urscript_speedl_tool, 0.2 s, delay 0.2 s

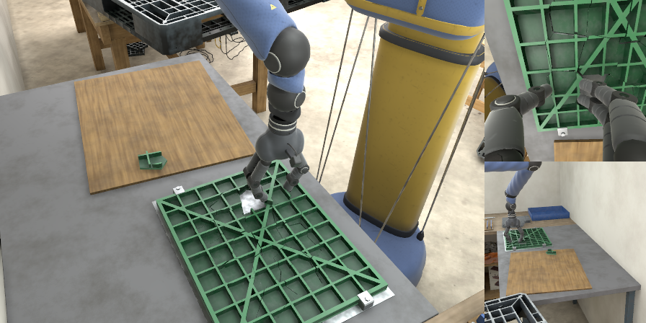R 79 713 734, -4 100 0, -95 -3 -31, 47, tips 0 -35 176, 15 34 178, -15 35 178. Base. Camera 754, 0 65 76, 100 0 0

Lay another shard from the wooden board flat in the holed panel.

speedl(in_tool([-0.001, 0.002, 0.024, 0.00, 0.00, 0.00]), a=5)
rq_move(202)
set_thumb([0.000, 0.000, 0.000])
set_index([0.000, 0.000, 0.000])
set_middle([0.000, 0.000, 0.000])
set_base([0.000, 0.000, 0.00])
